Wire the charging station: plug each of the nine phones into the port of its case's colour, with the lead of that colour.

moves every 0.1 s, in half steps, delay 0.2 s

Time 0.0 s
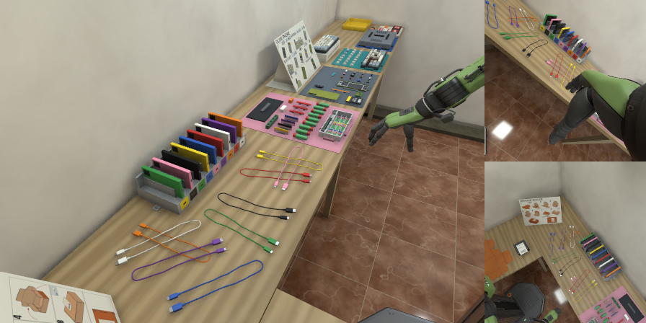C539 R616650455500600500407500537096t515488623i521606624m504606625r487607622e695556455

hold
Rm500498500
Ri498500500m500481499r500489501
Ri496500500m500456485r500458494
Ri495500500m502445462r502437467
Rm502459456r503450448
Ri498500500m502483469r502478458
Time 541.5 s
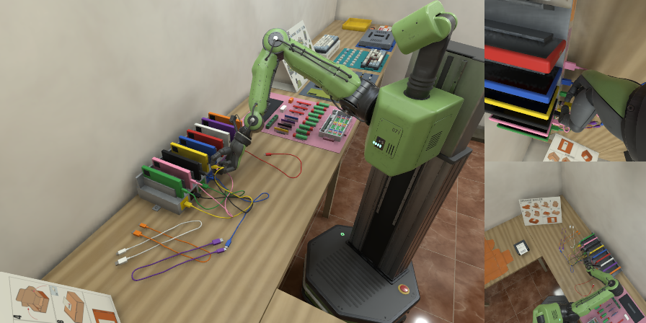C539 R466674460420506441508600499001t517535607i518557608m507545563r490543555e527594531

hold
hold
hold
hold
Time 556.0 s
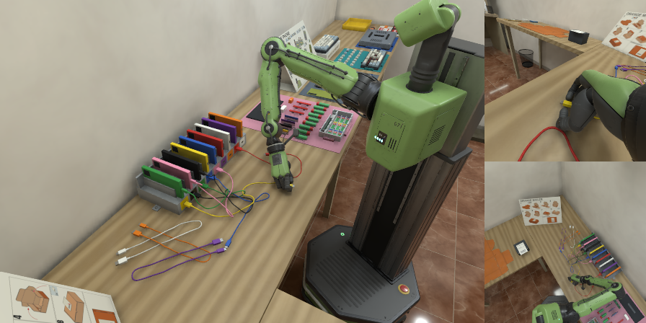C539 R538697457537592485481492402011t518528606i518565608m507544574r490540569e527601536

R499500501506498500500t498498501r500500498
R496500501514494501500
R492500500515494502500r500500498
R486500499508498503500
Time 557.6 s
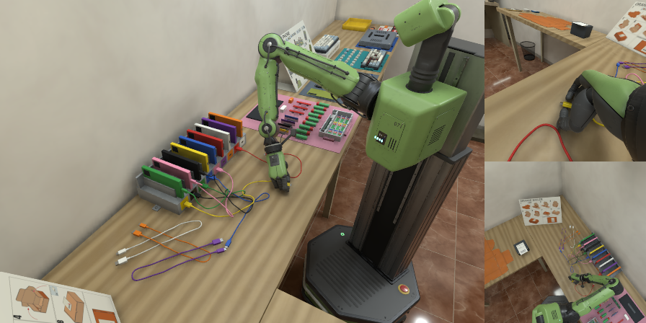C539 R535697457535593492484498401011t517528607i518565608m507544574r490540566e524597531

R496506504496502504500t500501500
hold
hold
R500504500
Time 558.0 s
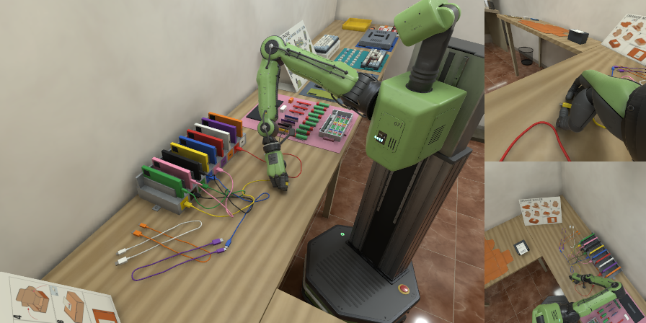C539 R534697458533593486483492402010t519529606i518565608m507544574r490540566e526600535

Rt498500501
hold
hold
R500494500503492497500t497498502i499501500
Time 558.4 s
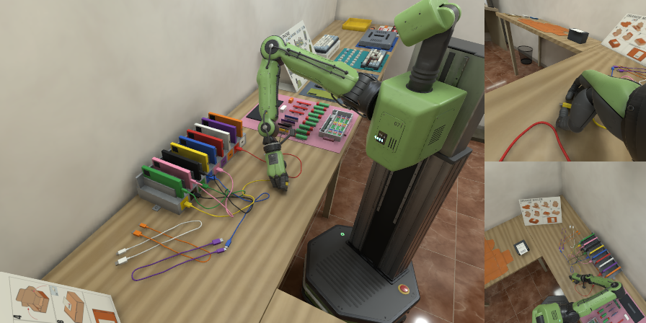C539 R534697458533593487483492402010t519529606i518565608m507544574r490540566e526600535

R497484500506484492500i500501500
R487470501509480486500
R477462502509482486500t501499499i500501500
R464466506506488492500
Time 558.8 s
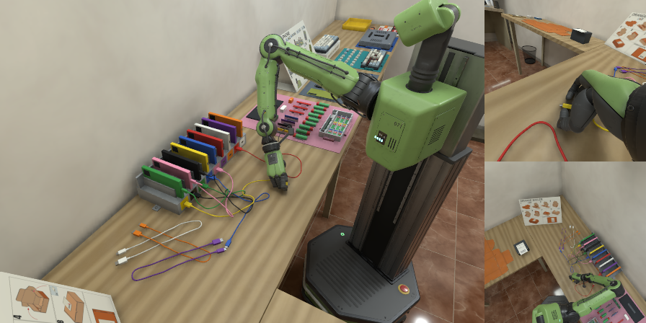C539 R533695458537593492490495401012t516527607i517566608m507544574r490540566e524594529

R459478508503496497500t501500499
R470490506
hold
R500500500
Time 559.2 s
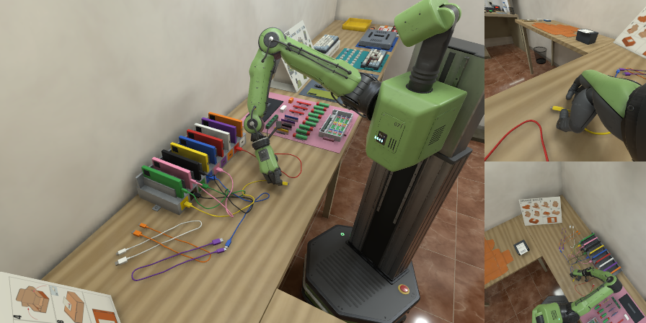C539 R526689459542591498497500400013t517527606i517567608m507544574r490540566e523589524

hold
R500500500
hold
hold
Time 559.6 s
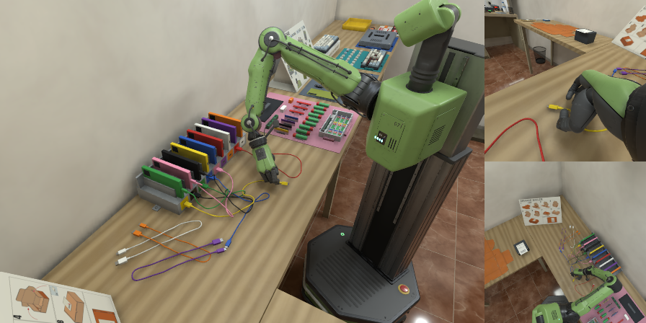C539 R526689459542591498496500400013t517527606i517567608m507544574r490540566e523589524

hold
R513504499496502498500
R526506498492504497500
R531512498490506495500
R528514498492508500500
R520520498496508504500
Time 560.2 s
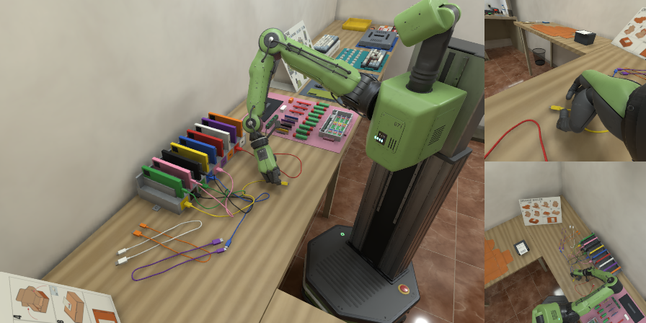C539 R530690459544590493494495400013t517527606i517567608m507544574r490540566e524593528

R510522499498508507500
R503522500500508508500
R501520499501508510500
R501518499501506510500
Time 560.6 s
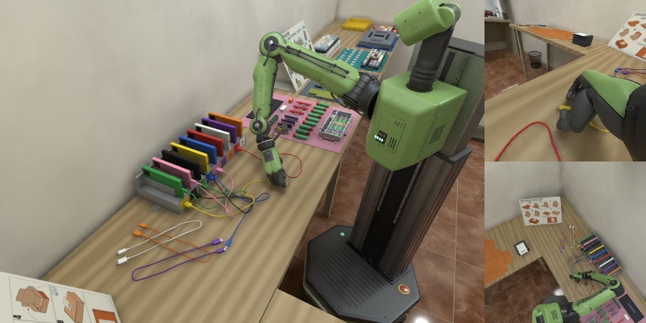C539 R532694459540591489489493401013t517527606i517567608m507544574r490540566e525597533

R499514499500506508500
hold
hold
R500504500
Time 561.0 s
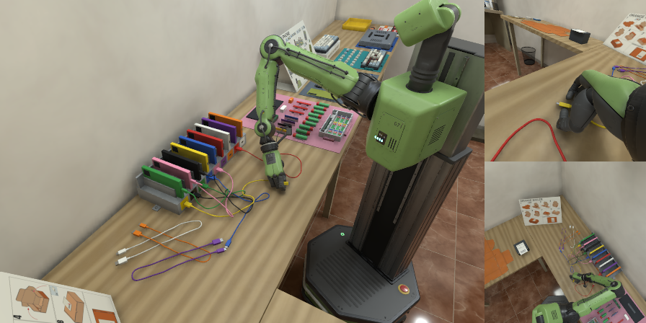C539 R532697458534593487485492402013t518527605i517567608m507544574r490540566e526600534

hold
Rt499500502
hold
R500502500500500500500
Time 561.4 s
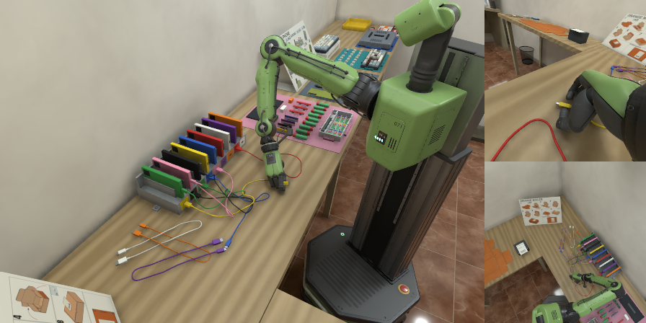C539 R532697458534593487484492402013t518528605i517567608m507544574r490540566e526599534

hold
hold
Rt499500502
Rt499504501i500496500
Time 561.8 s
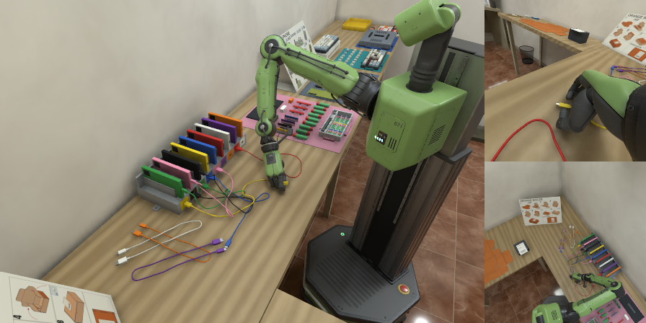C539 R532697458533593488485493401013t518527606i517567608m507544574r490540566e526599534

Rt500505501i501495500
R501502501i501495500
R501500501499498499500i501495500
Ri500495500
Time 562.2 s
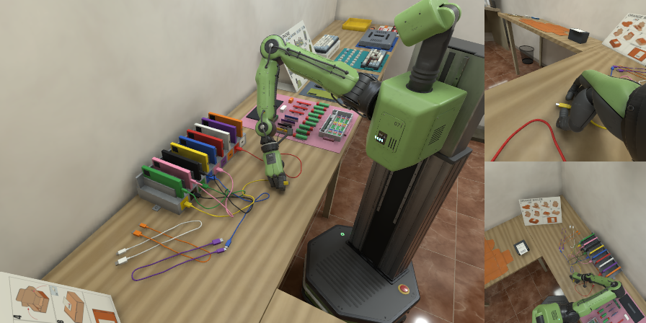C539 R532697458533593488485493401008t518530606i518563608m507544574r490540566e526599534

R499500501t499502500i500495500
R499500501499500499500t499503500i500495500
Rt500503500i501495500
R500498500t500503500i501495500
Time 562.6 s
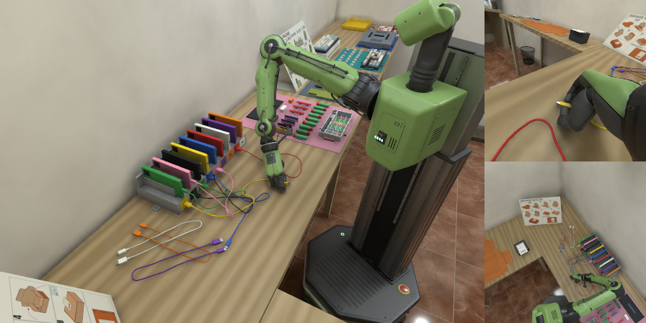C539 R532697458534593488485492401002t518533607i518557608m507544574r490540566e526599534

Rt500503498i501495497
Rt501513492i502487491m500500498r500500498
R501500499501498499500t502518489i504483487m500500497r500500497
R500498500t501513493i502487491m500500497r500500497
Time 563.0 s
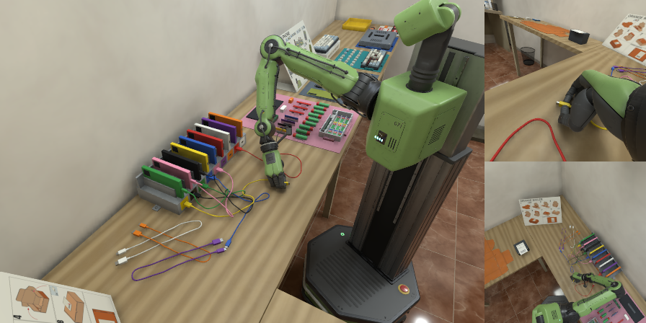C539 R532697458535593487485492401000t518535606i519554608m507544574r490540566e526599534

Rt501511495i501488493m500500497r500500497
R500496500499500499500m500500497r500500497
R501494499499498496500t501511494m500500497r500500497
R501490499499496496500
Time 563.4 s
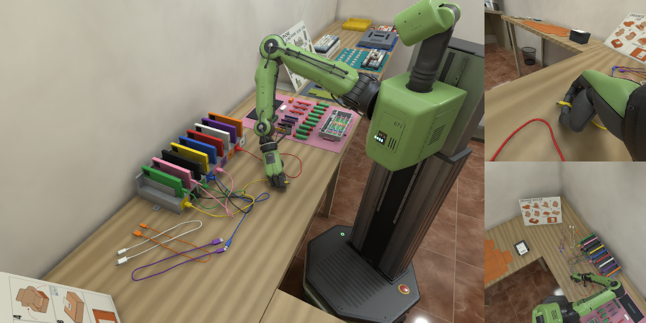C539 R532696458535593488486493401000t518536606i520554609m507544570r490540562e526599534

R507488499499494493500i500489492m500500497r500501497
R514486498499492490500
R519480496499490487500m500500497r500501498
R521476497499490487500
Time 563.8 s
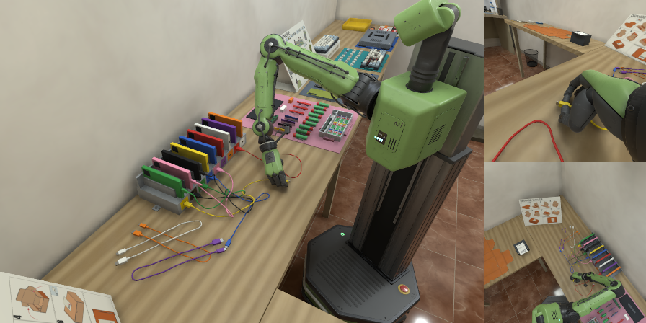C539 R533694458540591488489492401000t518536606i520553609m507544566r490541558e525597532

R520474498499490487500m500501498r500501499
R517478498498492489500
R510488499499494493500
hold
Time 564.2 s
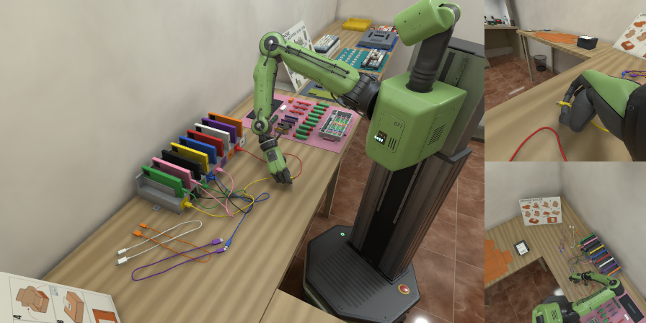C539 R538689458548587491495492400000t517536606i520553609m507545564r490542557e525595530

R500500500
hold
hold
hold
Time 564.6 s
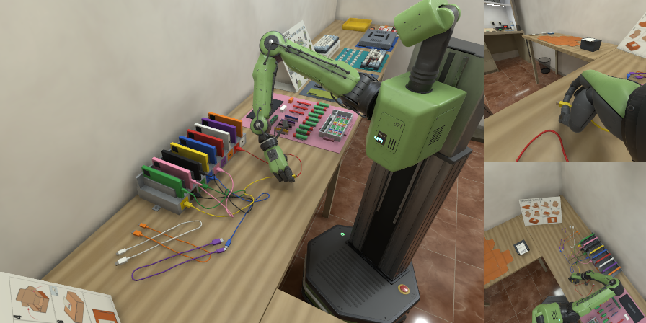C539 R538688458550586491497492400000t517536606i520553609m507545563r490542556e525594530

R500498500
R500492500e501492501
R500478500e500478500
R501464499e500464500
R503452500e500456500
R501444501e501450499
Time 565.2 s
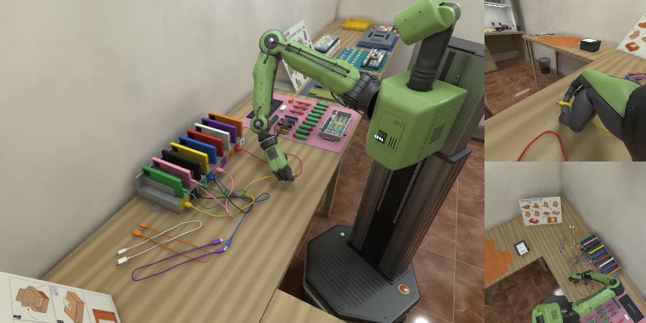C539 R538684458550586491497492400000t517536606i520553609m507545563r490542556e525590530

R500446503e500450500
R500450503e500452500
R501452501e500454500
R501452501e500454500
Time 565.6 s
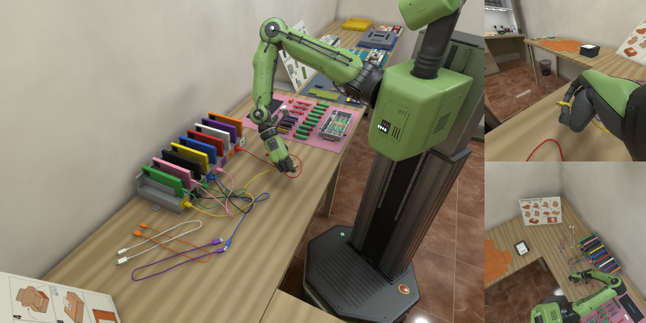C539 R538674457551586491498491400000t517536606i520553609m507545563r490542556e525580530

R501452501e500454500
R501452501e500454500
R501456501e500456500
R501464501e500462503
